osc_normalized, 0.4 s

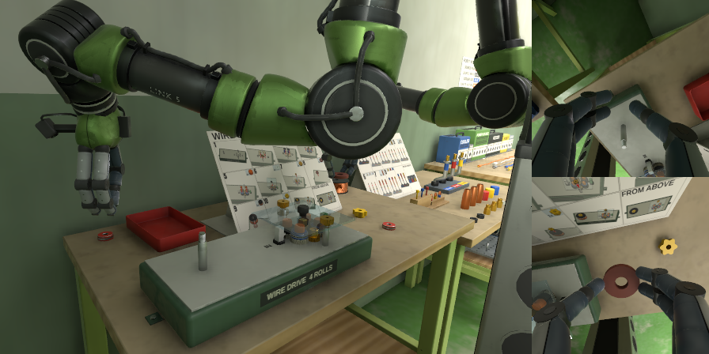R 322 -222 162, 0 -1 -100, -28 -96 1, 41, tips 0 -29 146, 12 28 146, -12 30 146. L 433 370 192, 0 0 -100, 67 -74 0, 22, tips 0 20 146, 12 -19 146, -12 -20 147. Base. Camera -65 609 360, 59 -77 -24, -79 -62 3

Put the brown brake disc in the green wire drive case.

[0.016, 0.399, 0.004, -0.003, -0.007, -0.171, 0.59, 0.000, 0.000, 0.000, 0.000, 0.000, 0.000, 0.000, 0.000, 0.000, 0.000, 0.000, 0.000, 0.000, 0.000, 0.000, 0.66, 0.000, 0.000, 0.000, 0.000, 0.000, 0.000, 0.000, 0.000, 0.000, 0.000, 0.000, 0.000]
